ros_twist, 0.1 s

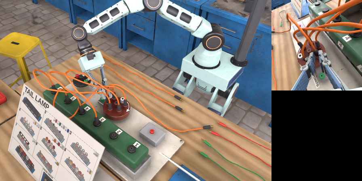R 591 -191 111, 18 69 -70, 97 -26 -1, 14. Base. Camera 1143 438 905, -57 -47 -68, -65 76 2

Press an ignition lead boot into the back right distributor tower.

twist: {linear: {x: -0.001, y: 0.000, z: -0.045}, angular: {x: 0.00, y: 0.00, z: 0.00}}
gripper: {position: 0.000}
cmd_vel: {linear: {x: 0.000, y: 0.000}, angular: {z: 0.00}}
